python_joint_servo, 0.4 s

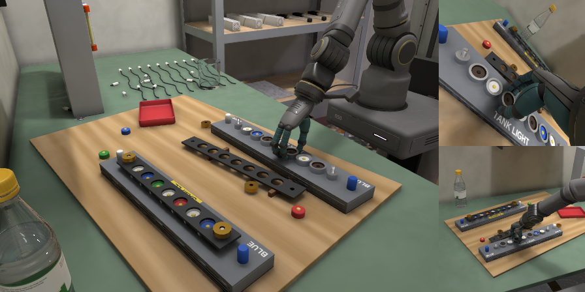R joints 3 18 24 118 -58 14 61, 497 143 51, 0 0 -100, 99 15 0, 35, tips 13 15 105, 17 63 105, 3 63 105. Torso joints 462. Base. Camera 912 654 411, -38 -80 -47, -90 44 -3
arm.servo_j([0.053, 0.316, 0.414, 2.060, -1.004, 0.251, 1.063])
arm.gripper.move(0.035)
arm.move_thumb(0.013, 0.015, 0.105)
arm.move_index(0.017, 0.063, 0.105)
arm.move_middle(0.003, 0.063, 0.105)
torso.move(0.462)
base.move(0.000, 0.000, 0.000)

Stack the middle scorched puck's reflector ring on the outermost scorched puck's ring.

arm.servo_j([0.048, 0.318, 0.407, 2.060, -1.013, 0.249, 1.072])
arm.gripper.move(0.014)
arm.move_thumb(0.013, 0.016, 0.105)
arm.move_index(0.017, 0.058, 0.105)
arm.move_middle(0.003, 0.056, 0.105)
